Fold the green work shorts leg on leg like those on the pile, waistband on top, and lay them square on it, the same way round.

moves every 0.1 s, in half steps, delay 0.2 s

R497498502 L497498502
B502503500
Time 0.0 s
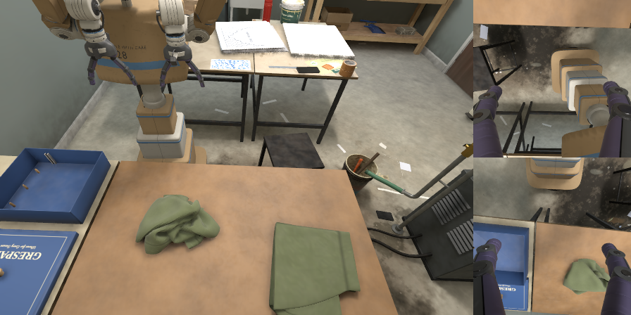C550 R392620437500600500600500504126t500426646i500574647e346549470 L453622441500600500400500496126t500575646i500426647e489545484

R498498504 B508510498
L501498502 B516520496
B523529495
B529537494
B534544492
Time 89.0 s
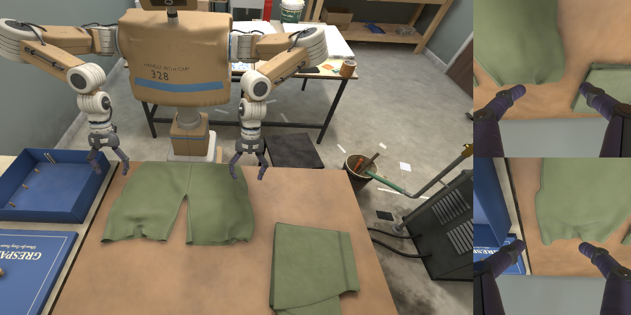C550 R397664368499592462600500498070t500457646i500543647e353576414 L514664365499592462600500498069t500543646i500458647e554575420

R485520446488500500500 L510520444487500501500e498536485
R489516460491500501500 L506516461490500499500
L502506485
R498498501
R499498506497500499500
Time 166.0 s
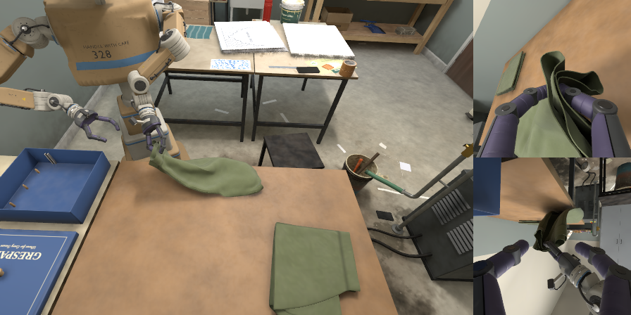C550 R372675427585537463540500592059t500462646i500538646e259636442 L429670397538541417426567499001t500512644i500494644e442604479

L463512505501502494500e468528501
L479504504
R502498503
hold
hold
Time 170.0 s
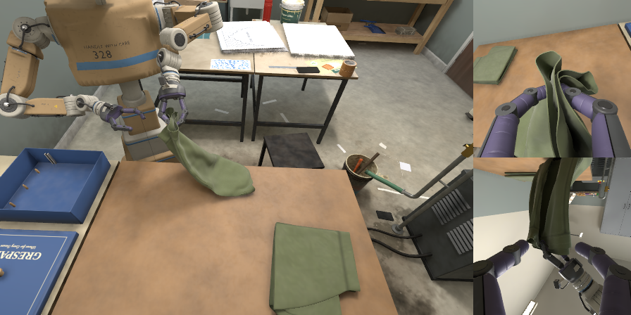C550 R406654422591506460540500592059t500462646i500538646e287650437 L451634397514553417402517495001t500512644i500494643e475584498

hold
L499496503
hold
hold
hold
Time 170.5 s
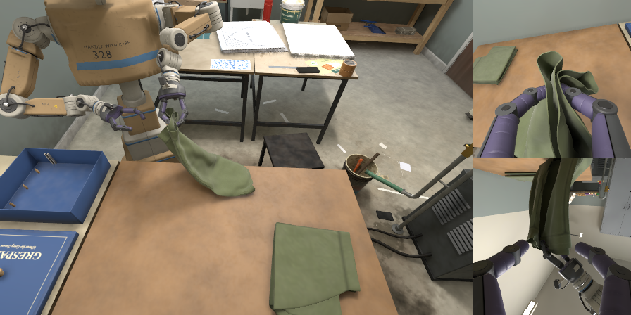C550 R406654422591506460540500592059t500462646i500538646e287650437 L451634397514553417402518495001t500512644i500494643e475584498

hold
hold
R519488514499506498500t500498500i500502500
R539478525499512498500t500497500i500503500e563530514
R551474529499514498500e585534522
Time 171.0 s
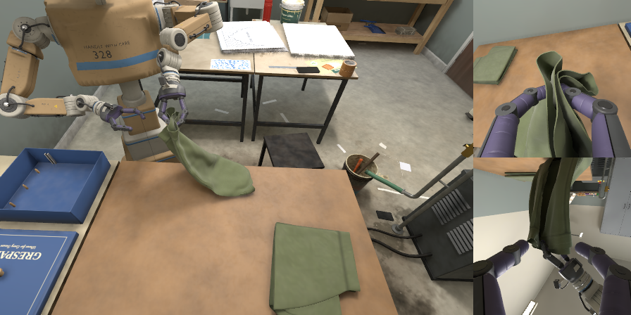C550 R407654422591505459541500591060t500462646i500538646e289651437 L451634397514553417402518495001t500512644i500494643e475584498

R558472527499516498500t500498500i500502500e594536533
R559474522499518498500e598532539
R560476516499518498500e602522542
R558478509500518500500
R558480501500518500500
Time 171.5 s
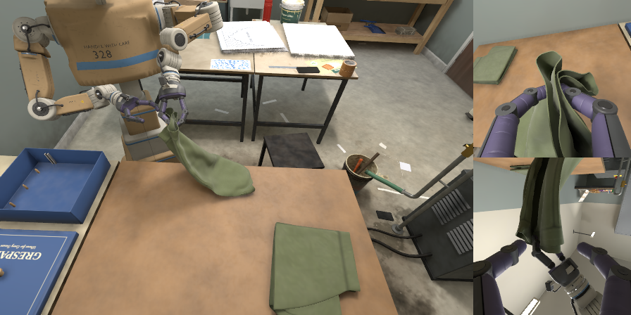C550 R421648427585504448552500585065t500459646i500540646e308658444 L451634397514553417402518495001t500512644i500494643e475584498

R556482495500516500500
R550484492500514500500
R528488496
hold
hold
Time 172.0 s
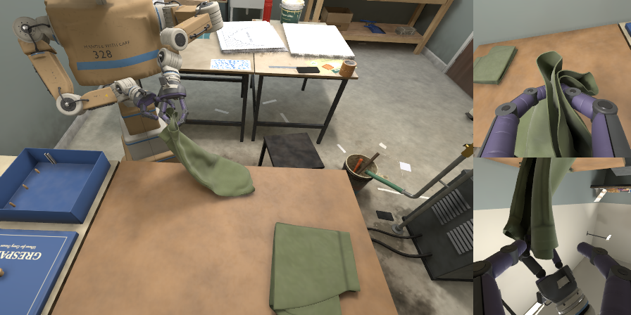C550 R435644426577504437563500577065t500459646i500541646e330659453 L452634397514553417402517495001t500512644i500494643e475584498

hold
hold
hold
R497498499
R494498499
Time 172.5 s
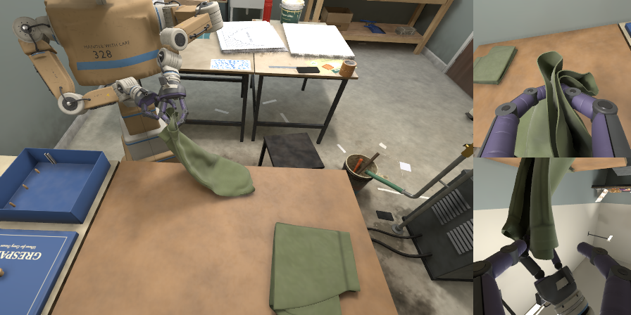C550 R436644426577504437564500577065t500459646i500541646e332658454 L452634397514553417402517495001t500512644i500494643e475584498

hold
hold
hold
hold
R501498487t500501500i500499500
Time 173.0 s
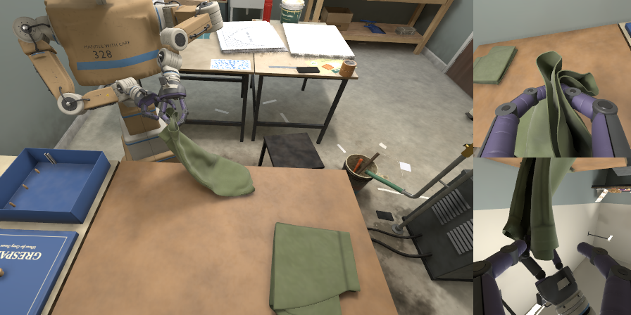C550 R435644426577504437564500577065t500459646i500541646e331658454 L452634397514553417402517495001t500512644i500494643e475584498

R508498471t500505500i500493500
R515500464t500503500i500497500
R521500463t500507499i500491499
R527500464t500501500i500499500
R529500467500500500500i500501500
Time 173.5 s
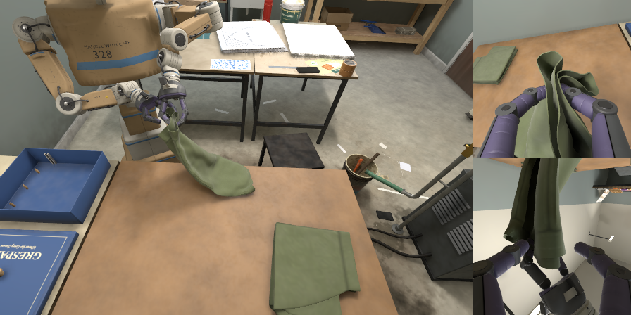C550 R439645419577504436564500577056t500463646i500536646e332656451 L452634397514553417402517495001t500512644i500494643e475584498

R519498481
hold
hold
Rt500505500i500495500
hold
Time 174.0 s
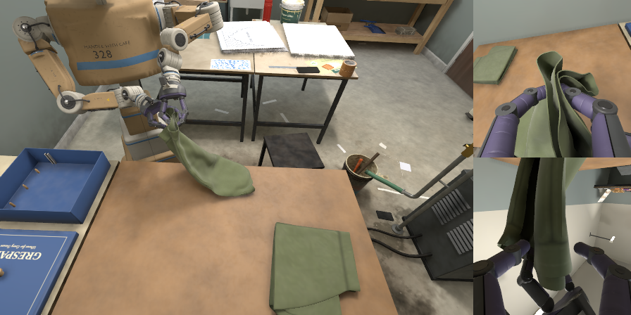C550 R443645414577504436564500577056t500463646i500536646e335654451 L452634397514553417402517495001t500512644i500494643e475584498

Rt500505500
Rt500505500i500496500
Rt500505500i500496500
Rt500505500i500496500
Rt500505500i500496500
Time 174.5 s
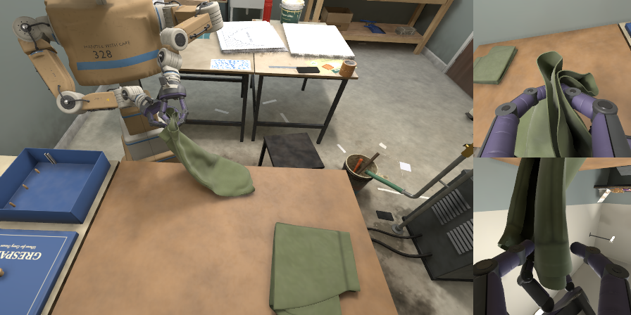C550 R443645414577504436564500577044t500470646i500531646e334654451 L452634397514553417402517495001t500512644i500494643e475584498

Rt500505500i500496500
Rt500505500i500496500
Rt500505500i500496500
Rt500505500i500496500
Rt500505500i500496500
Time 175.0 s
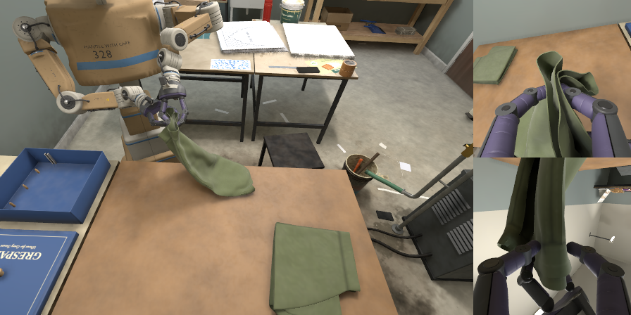C550 R443645414577504436564500577030t500478646i500525646e334654451 L452634397514553417402517495001t500512644i500494643e475584498

Rt500505500i500496500
Rt500505500i500496500
Rt500505500i500501500
Rt500505500
Rt500505500
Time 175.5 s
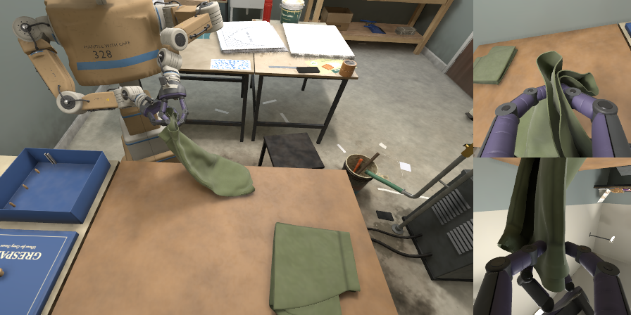C550 R443645414577504436564500577017t500486646i500519646e334654451 L452634397514553417402517495001t500512644i500494643e475584498

Rt500505500
Rt500505500
Rt500505500
Rt500505500
Rt500505500
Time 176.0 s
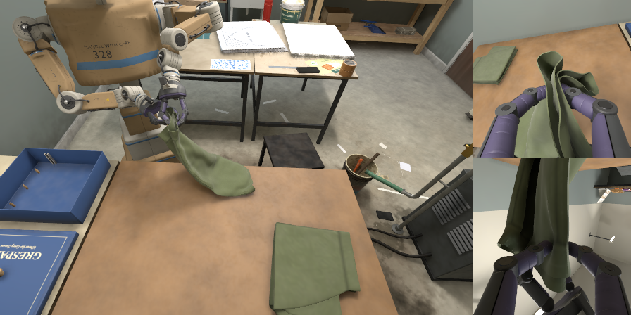C550 R443645414577504436564500577012t500493646i500522646e334654451 L452634397514553417402517495001t500512644i500494643e475584498

Rt500509495i500485495
Rt500518489i500470488
Rt500524483i500462479
Ri500465481
hold
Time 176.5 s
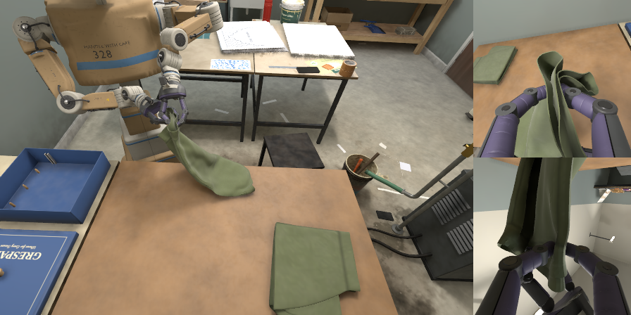C550 R443645414577504436564500577001t500499645i500517645e334654451 L452634397514553417402517495001t500512644i500494643e475584498

hold
Ri500465481
hold
R495496503
hold
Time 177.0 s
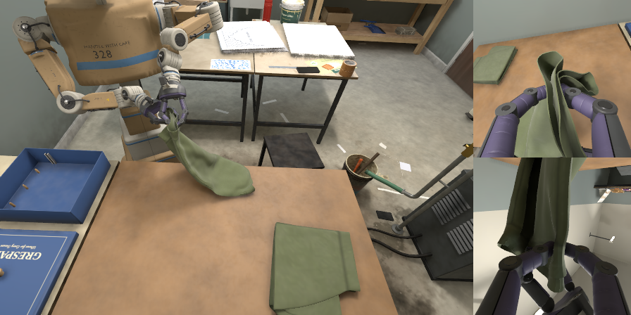C550 R443645414577504436564500577001t500499645i500516645e335654451 L452634397514553417402517495001t500512644i500494643e475584498

R497496502
hold
hold
hold
L497494499t500482491i500524486
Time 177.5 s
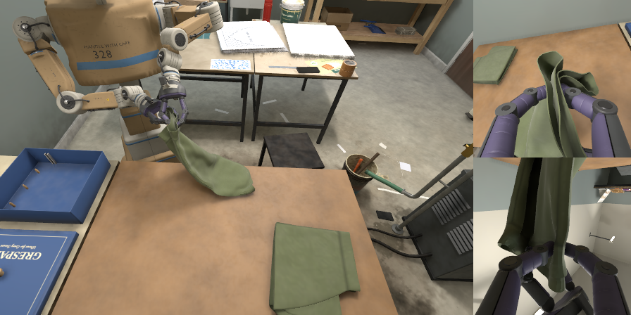C550 R443645414577504436564500577001t500499645i500516645e334654450 L452634397514553417402517495001t500512644i500494643e475584498

L498494497t500487495i500517492
L500492493t500490496i500512495
L501490490t500492497i500509496
L501488487t500494498i500507498
L500486486t500495498i500505498
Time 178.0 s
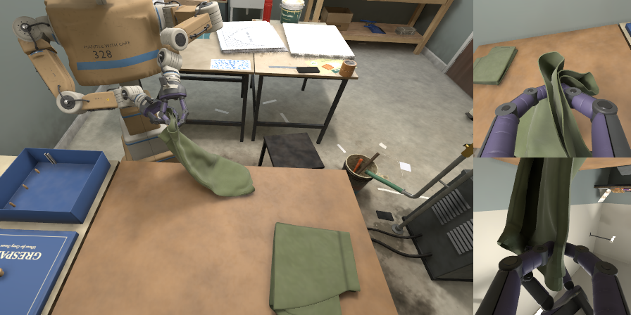C550 R443645414577504436564500577001t500498645i500516645e334654450 L452634396514554417402517495002t500512645i500494644e475584498

L500486486t500495499i500504499
L501488487t500496499i500503499
L499490491t500496499i500502500
hold
L497494499500500500500
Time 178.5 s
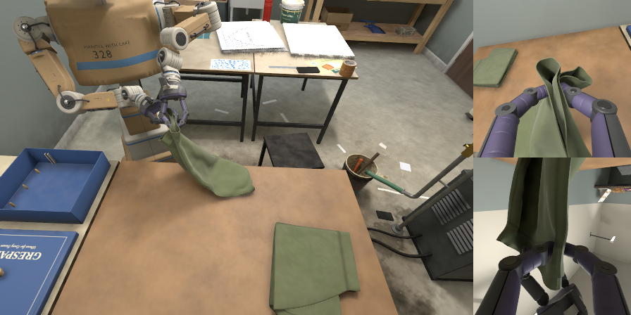C550 R443645414577504436564500577001t500498645i500516645e335654450 L453632393514554417402517495004t500513646i500493645e473583497

hold
hold
hold
hold
hold
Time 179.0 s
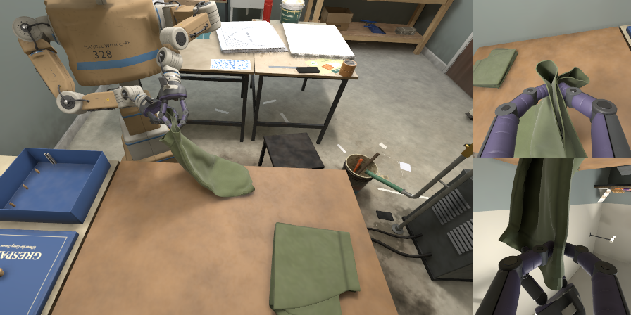C550 R443645414577504436564500577001t500498645i500515645e335654450 L453632392514554417402517495004t500513646i500492646e473583496

Lt500497499
hold
hold
hold
R482520505501498502500t500521487i500471486 L479524501501504497500t500494497i500507497
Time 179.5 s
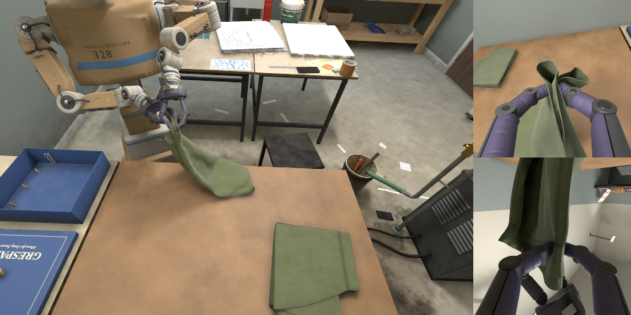C550 R443645414577504436564500577000t500498645i500515645e335654450 L453632392514554417402517495004t500513646i500492646e473583496

R465544505503496505500t500518490i500476489 L462554500502508496500t500490496i500512495
R458556505506496506500t500516491i500479491 L454568498503508493500t500489496i500513494
R460552504506496506500t500514492i500481492 L456562497503508493500
R460554504504496507500t500513493i500483493e453512489 L457564499503508493500i500513494
R462554503504494507500i500484494 L458562501504508495500
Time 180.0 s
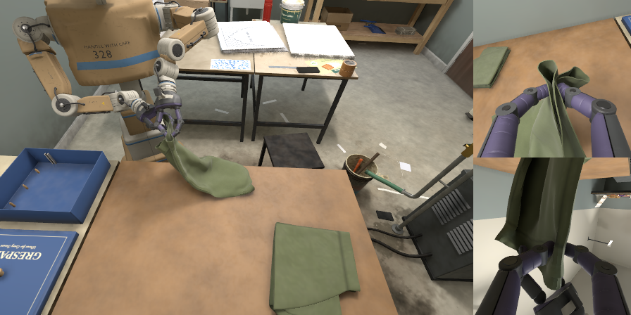C550 R437654414578508438562500578001t500498645i500516645e328657450 L446643392512555417402521499002t500512646i500493645e471588494

R464550504504494507500t500512494i500485494 L458560501504508495500
R464548504503494505500 L461558501503508493500
R463550505503494505500t500511494i500486495 L462560503503508493500
R464550504503494505500 L462558503503506493500
R467548504505494504500 L462554503503506493500
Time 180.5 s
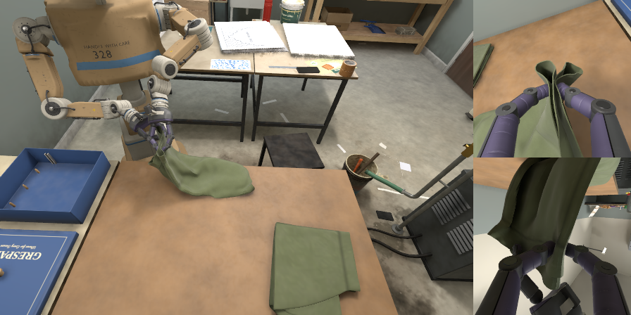C550 R427670415580515443558501581002t500498646i500516645e314661449 L435662391509557419404526508002t500512646i500493645e463598487

R467546504503494505500 L464554504503506493500
R468546506504494507500t500511495 L464554504503506493500e460524482
R468546506504494507500 L464554504503504493500e453524482
R468546506503494505500i500486495 L464552504503504493500e455530486
R470546505503492505500 L466550503504504495500
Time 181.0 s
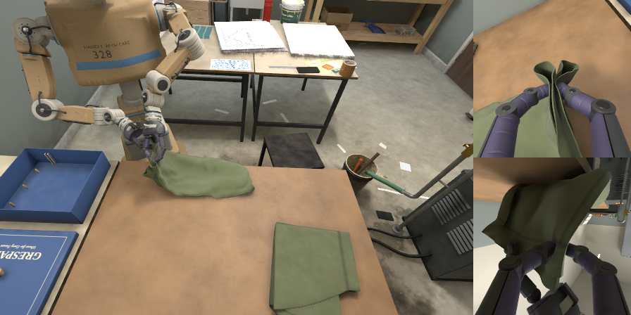C550 R419683415582522447554500584002t500498646i500516646e305662449 L425677391508559420406532514002t500512646i500493645e454605483

R470544505503492505500 L467550504504504495500
R470542505503492505500 L469548503503504493500
R472542504502492503500 L469546503502504492500
R473540503502492503500 L472544504503504493500
R483524503 L483526503
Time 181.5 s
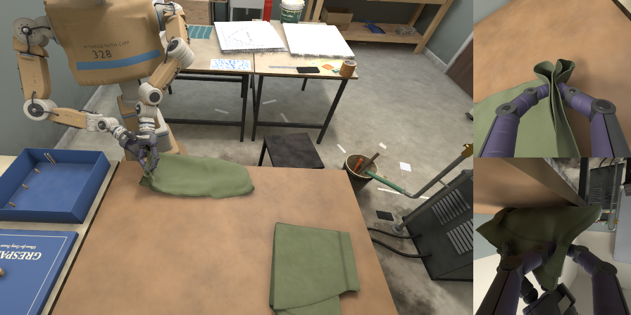C550 R412695416584526453549500587002t500498646i500517646e299662449 L417689391509562422408536518002t500512646i500493645e445612481

R493506504
hold
L502496503
hold
Rt500517491i500477490 L499498503499500498500i500512495
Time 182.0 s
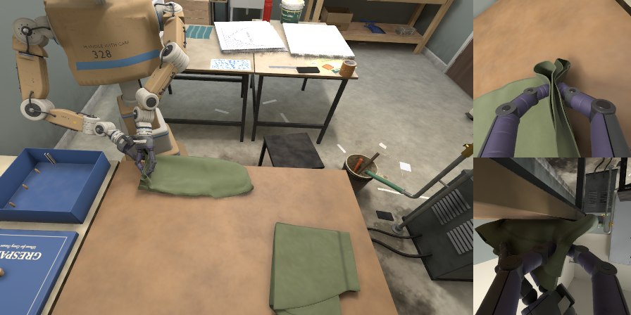C550 R409699416585527455547500589002t500498646i500517646e296662449 L414694392509562422409537519002t500512646i500493645e440617480

R499500503498500501500t500525484i500465481 L498504501498502497500t500494498i500506498
R500502504t500526483i500463479 L498506501497504495500t500501500i500496501
R500504504 L500506500497504495500t500504500i500492501
R500504504i500464479 L502506499497504495500t500507500i500489501
R499504503 L502508499496504493500t500507500i500490500
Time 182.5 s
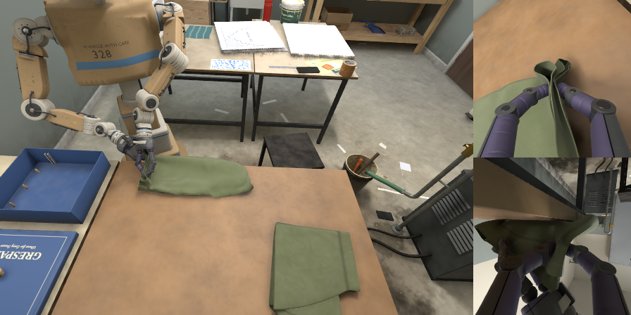C550 R409700416585527455547500588001t500499646i500516646e296662449 L414696391509561421411540520006t500513646i500491646e439618480

R501504502t500526483 L503506498496506493500t500507500i500493500
R501504502 L506506498496506493500t500503500
L508508497496506493500t500503500i500496500
L507506496496506493500
R499498503 L506504494497506495500t500504500i500496500
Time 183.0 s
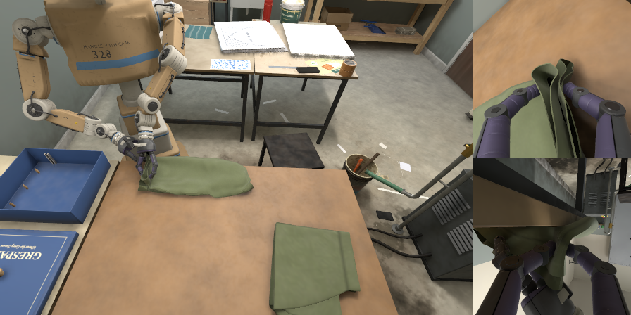C550 R409702416585527455547500588000t500499646i500516646e297663450 L414698390509558419414546523026t500522646i500479646e437620481

L506502494497506495500
L507498493495504496500t500504500i500495500
L508496490495504496500
L507496493496504498500
L503496498i500499500
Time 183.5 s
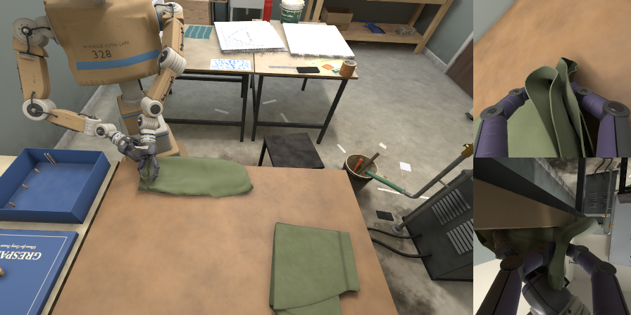C550 R409702416585527455547500588000t500499646i500516646e297663450 L416700387508555417418551525037t500527646i500474646e436622481

hold
hold
hold
hold
hold
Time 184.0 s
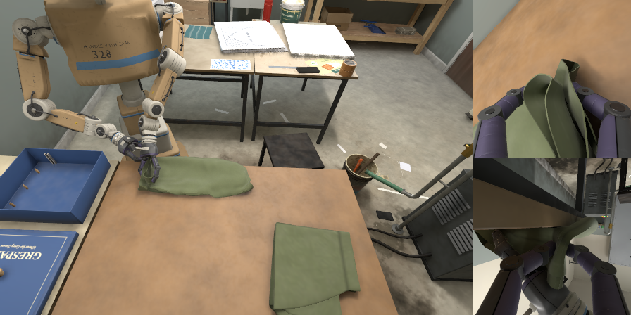C550 R409702416585527455547500588000t500499646i500516646e297663450 L416699386507554416418552526040t500528646i500472646e436623481

R504498502
hold
hold
hold
L502496506t500497499i500505499
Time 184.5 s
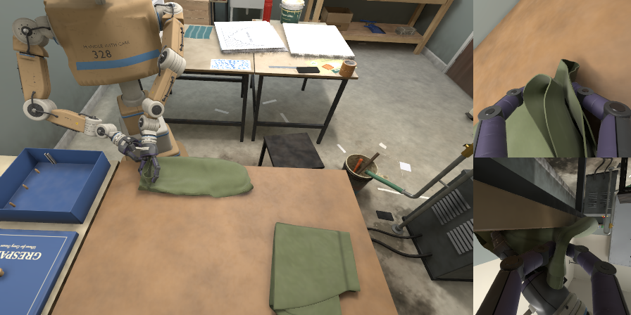C550 R409702416585527455547500588000t500499646i500516646e297663450 L417699386507554416418551526040t500528646i500472646e436623481

L501496509t500488497i500517495
Lt500479493i500530489
L500498504t500474489i500536482
Lt500479491i500528486
Lt500482493
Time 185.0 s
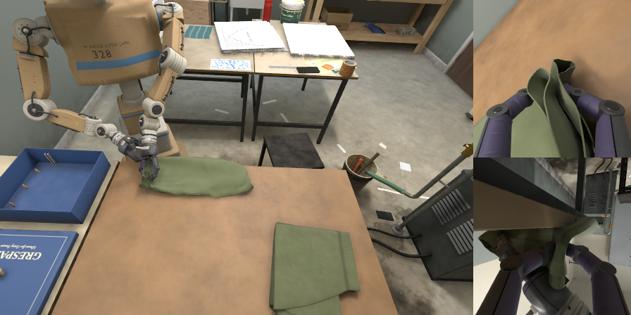C550 R409702416585527455547500588000t500499646i500516646e297663450 L417699387507554416418552526004t500513641i500493640e436622481

L500496504i500523488
Lt500481491i500524487
Lt500480490i500526485
hold
L501496502t500485493i500520490
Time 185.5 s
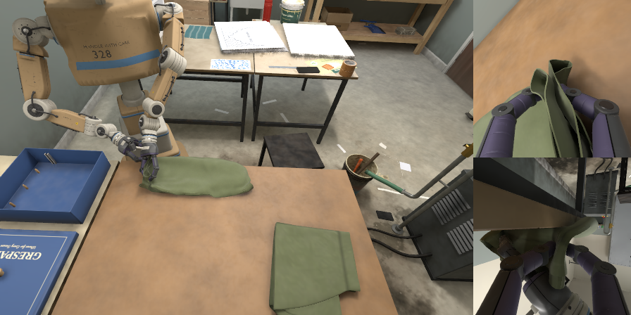C550 R409702416585527455547500588000t500499646i500516646e297663450 L417700387507554416418551526001t500511643i500493641e436623481

L502496499t500490496i500513495
L501496497t500493498i500509498
L501496494t500495499i500506499
L505496492t500496499i500504499
L504496491t500496499i500503500
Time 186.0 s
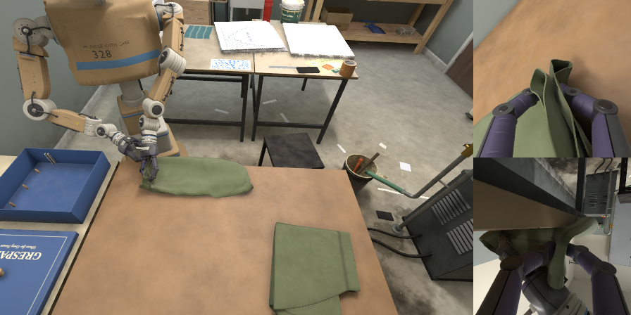C550 R409702416585527455547500588000t500499646i500516646e297663450 L417699386507554416418551526003t500512644i500492643e436623481

L504494491t500497499i500502500
Li500501500
Lt500497500i500501500
Lt500498500
Li500500501
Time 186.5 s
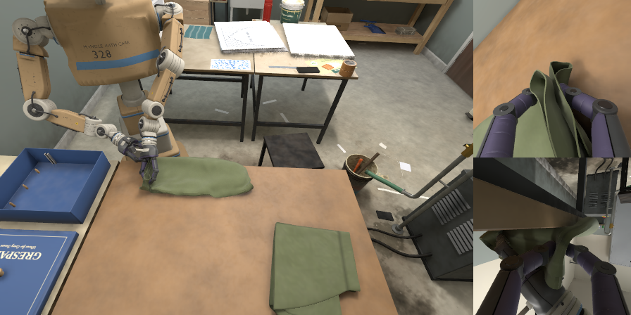C550 R409702416585527455547500588000t500499646i500516646e297663450 L417699384507554416418551526004t500512645i500492644e434624482

Li500501500
hold
hold
hold
Lt500495498i500505498
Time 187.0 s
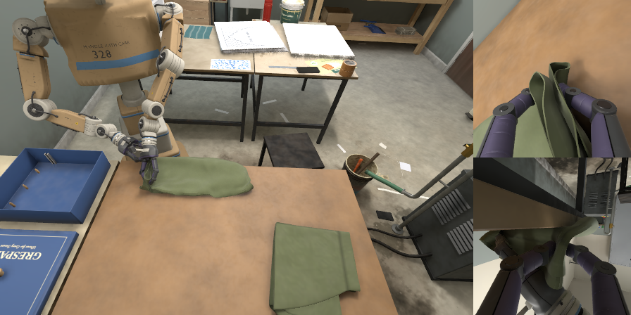C550 R409702416585527455547500588000t500499646i500516646e297663450 L417699384507554416418551526005t500512645i500491645e434624482

R500494504 L502494503t500487494i500516492
R506478501 L508480502502500506500t500479489i500528484
R510460496499500498500 L512464500505498511500t500476486i500532479
R516448495 L516452499504498514500
R516444495498500497500 L519448500504498514500
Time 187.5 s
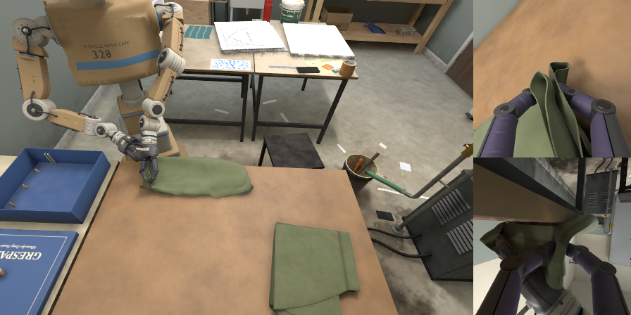C550 R410698415585527455547500588000t500499646i500516646e297662449 L418696384506555417416548526001t500510645i500492644e437621481

R517440497e506484475 L521444499504500514500
R519436497498500497500 L522438500504500514500
R522430498498498497500 L524434501504498514500
R523424499497498495500 L526428500505498516500
R526418500497500495500 L531422500505498516500
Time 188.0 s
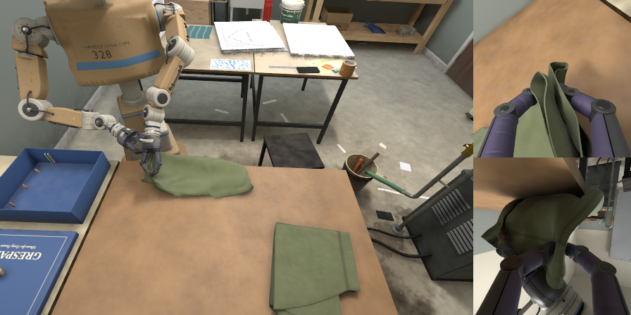C550 R415683414586524455546500589000t500499646i500516646e298658444 L423682383500558419411536527001t500510644i500492644e448608481

R532410499497500495500 L536412501503498517500
R536406501497498495500 L539410501503498517500
R538400500496498493500 L540404500502500515500
R536396501496498493500e537464469 L540402500502498515500
R535396499498498494500 L540402500502498515500
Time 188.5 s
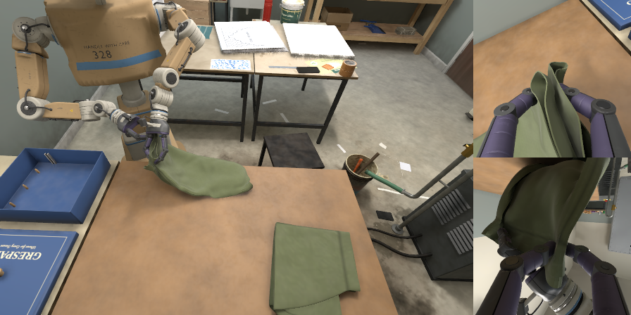C550 R424660413587519455546500589000t500499646i500516646e305653438 L433660383492560421406522526001t500510644i500493644e459593485

R532396499498498494500 L538400500502498515500
R531402500497498495500 L536404501501498513500
R524406501497496495500 L529408501501498513500
R520410502 L524414501502498511500
R517412501498498497500 L520416502501498509500
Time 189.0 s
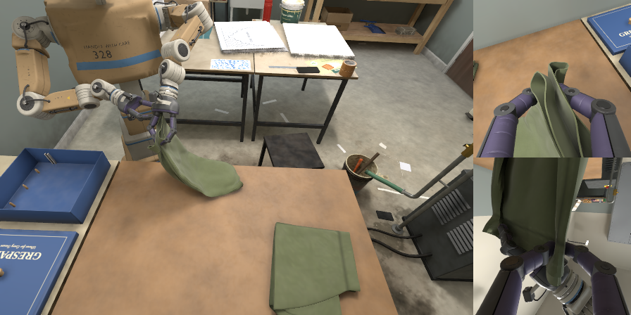C550 R432634413589513456544500590000t500499646i500516645e315644431 L442635382486560421403510524001t500510644i500493644e465581491

R515418502498498497500 L518420503501498509500
R514420503 L515422502501498509500
R511422502498498497500 L514424503501498509500
R511422502498498497500 L512426504500498507500
R512424504 L512426504500498507500
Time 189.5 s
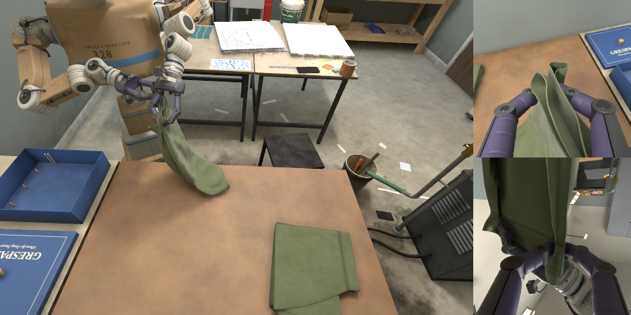C550 R437613412590510457543500590000t500499646i500516645e323634428 L447615382483560422403501523001t500510644i500493644e464573494

R510424505499498498500 L512426504502498506500
R508426505499498498500 L510430505502498506500
R505428504499498498500 L508432505500498504500
R503430505499498498500 L506434506500498504500
R502432506499498498500 L504434507500498504500
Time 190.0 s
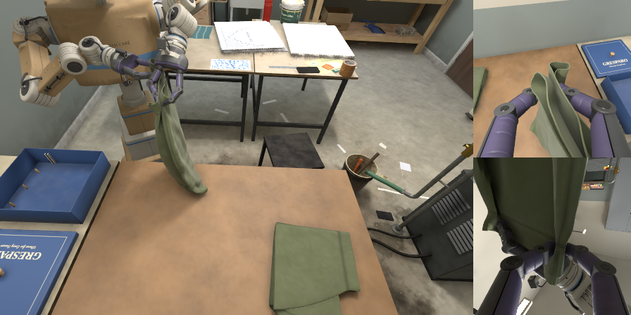C550 R440596413591508459542500591000t500499646i500516645e330625427 L450598382480559422402496521001t500510644i500493644e459568495

R500438504499498498500 L502440506
R499458506 L499460506498500501500
hold
L499500506
hold
